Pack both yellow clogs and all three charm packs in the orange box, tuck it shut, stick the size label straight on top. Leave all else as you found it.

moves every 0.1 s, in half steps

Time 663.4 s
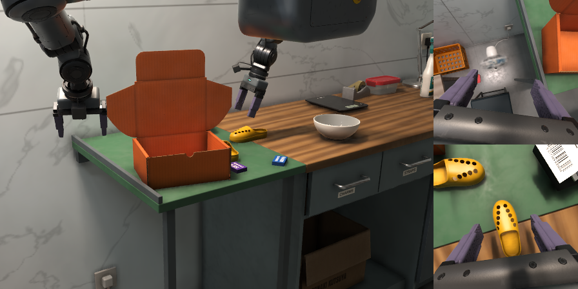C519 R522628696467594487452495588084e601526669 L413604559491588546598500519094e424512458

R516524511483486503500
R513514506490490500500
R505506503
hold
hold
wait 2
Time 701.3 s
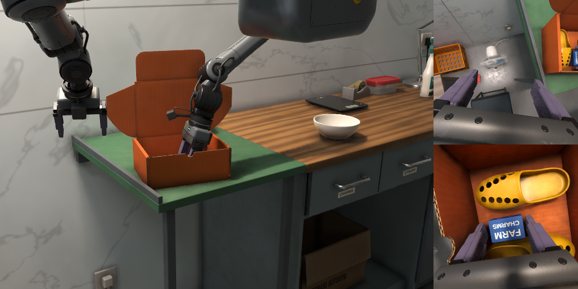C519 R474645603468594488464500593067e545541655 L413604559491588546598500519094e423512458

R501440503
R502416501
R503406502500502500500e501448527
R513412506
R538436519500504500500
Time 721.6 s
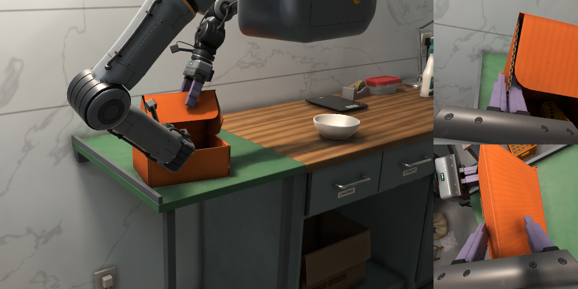C519 R474600618466590472461514591063e558510671 L446615602461516590592499540007e441564486

hold
hold
L502500501500500500519
hold
hold
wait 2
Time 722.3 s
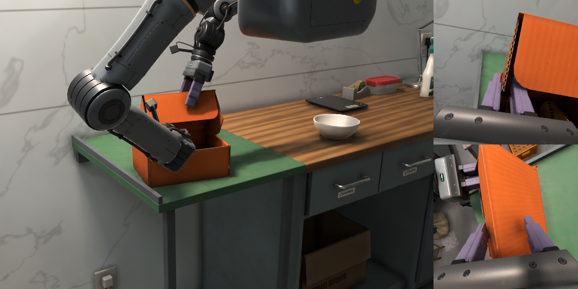C519 R474600618466590472461514591063e558510671 L446615602461516590592499540020e441564486

hold
L501500496
L507498483
R502506501 L514494466
R504510498508500503500 L522490444499502502500
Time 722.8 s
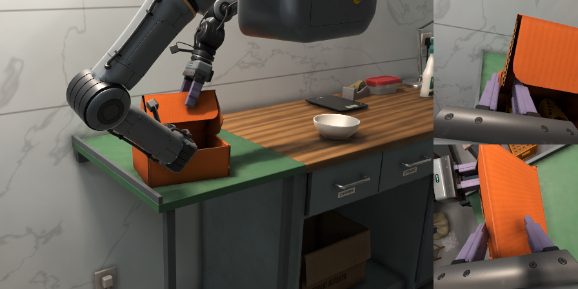C519 R474600617466590472461514591063e558510671 L448614598461516590592499540026e441563483

R507516490515500506500 L524490434495508504474
R511526481525500510500 L512494445489516505500
R514532476531500514500e476516488 L495496465485524507500
R513536478535500517500e469518486 L488498475482530509500
R513538478536500515500 L487500476482530509500
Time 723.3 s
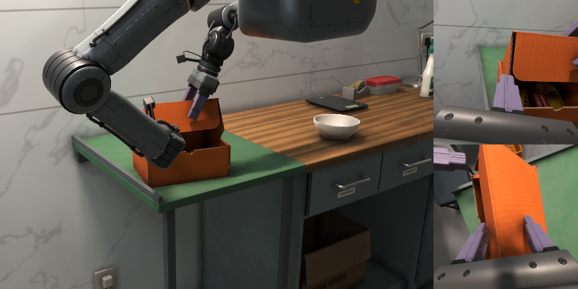C519 R476607612457590493461489591064e553513669 L449613585475525594597508523000e434550471

R512540479536500515500 L486500481482530509500
R510540482533500516500 L486498488480530508500
R507538486530500513500 L486496495480530508500
R507534486525500510509 L484496501480532508500
R509532484514500505500 L484494509480532508500
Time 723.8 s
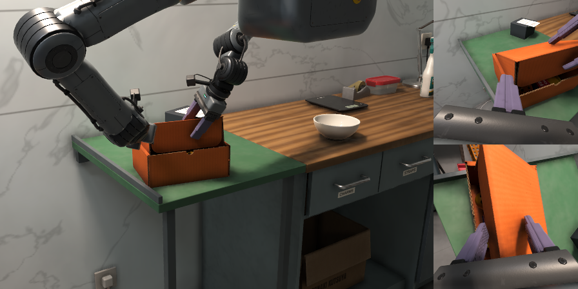C519 R478617607446582519465457583064e542524661 L445612583499540591598518493000e426534466

R512532479500500500500 L484492516482530509500
R514530473483500493500 L486492517482530509500
R513526478470500487500 L486492517480530508500e476466525
R509524484469500486500 L483492517479530510500
R504524491473500486500 L481492516479530510500
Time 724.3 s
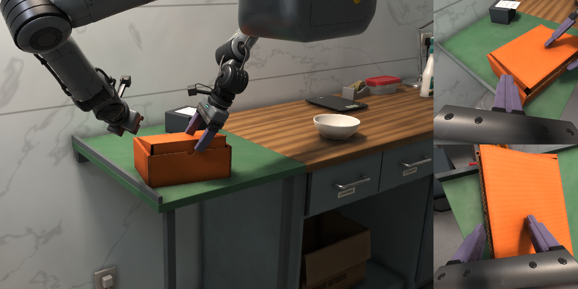C519 R481624602451587506462472588073e543526661 L441610587519557580590523462000e420525471

R502524494478500490500 L483492515480530508500
R502522497485500494500 L483492515480530508500
R503518499491500496500 L483492515479532510500
R503510499 L483492515479530510500
R501494498492504502500 L483492515480530508500
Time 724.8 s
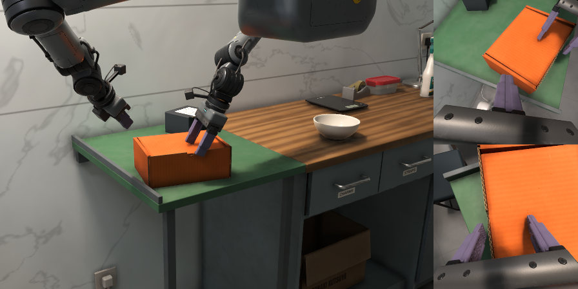C519 R481628601456589495461485591073e546527662 L436607592534573560572521434000e415519484

R500480500487510505500 L481492514480530508500
R499468512482516512500 L481492514480530508500
R499466526477520516460 L481492514482530509500
R505476542474522516460 L483492515482528509500
R505484552474522516460 L484492513482526509500
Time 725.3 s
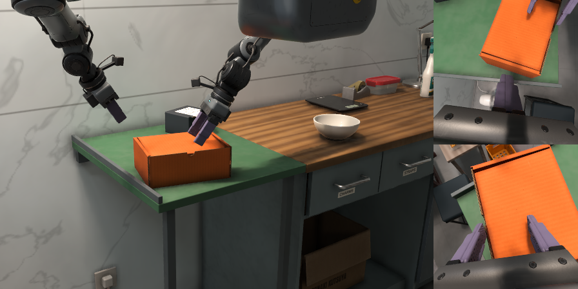C519 R482622606445582487477499597073e561526668 L431605595541584535549512414000e412513503

R504488557474522516500 L486494510485520507500
R506490558474522516500 L489494505492512504500
R507492556475522519464 L494498501496506502500
R506490558475522519500
R508490559474522516500
